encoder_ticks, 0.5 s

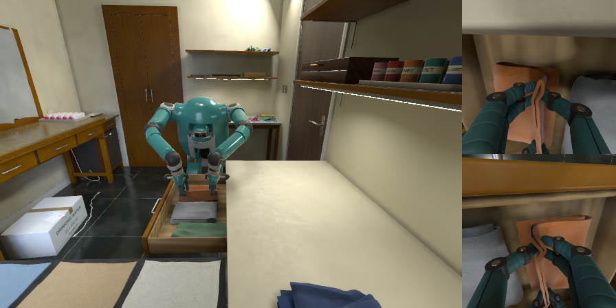R joints 103 29 -84 47 108 -83 -142, 575 -51 741, -28 14 -95, -96 0 28, 3, tips 0 -9 144, 12 11 147, -12 10 147. L joints 104 35 -90 54 111 -81 -142, 567 96 739, -28 -9 -95, 96 0 -28, 2, tips 0 8 144, 12 -11 146, -12 -10 146. Torso joints 397. Base. Camera 1572 162 1347, -93 3 -36, 3 100 1
3221,2374,1089,2580,3282,1108,434,3,0,-9,144,12,11,147,-12,10,147,3233,2448,1023,2663,3311,1126,433,2,0,8,144,12,-11,146,-12,-10,146,397,0,0,2048

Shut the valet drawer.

3221,2380,1089,2593,3282,1109,441,33,0,-25,145,12,24,146,-12,24,146,3233,2451,1024,2669,3311,1127,436,32,0,26,145,12,-24,146,-12,-24,147,397,0,0,2048
